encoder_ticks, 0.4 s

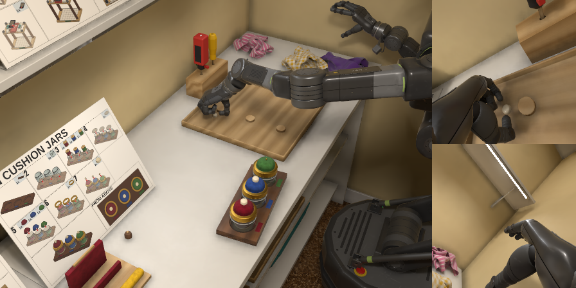R joints -19 10 16 141 2 -18 3, 412 -322 182, 89 -22 -41, 44 9 90, 96, tips 15 -12 123, 21 106 124, 4 106 125, -13 107 122, -28 104 102. L joints 87 28 -104 63 -124 52 -112, 677 219 10, 0 0 -100, -97 -26 0, 18, tips 16 -24 106, 17 -69 108, 6 -44 74, -10 -41 66, -22 -39 60. Torso joints 262. Base. Camera 43 1491 1025, 34 -70 -63, -90 -44 0
1827,2163,2232,3658,2071,1840,2088,96,15,-12,123,21,106,124,4,106,125,-13,107,122,-28,104,102,3036,2363,868,2763,641,2644,773,18,16,-24,106,17,-69,108,6,-44,74,-10,-41,66,-22,-39,60,262,0,0,2048

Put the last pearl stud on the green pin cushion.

1827,2163,2232,3657,2071,1841,2088,96,15,-12,123,21,106,124,4,106,125,-13,107,122,-28,104,102,3025,2360,865,2756,633,2634,779,17,17,-25,106,17,-69,107,6,-44,75,-10,-40,66,-21,-39,60,262,0,0,2048
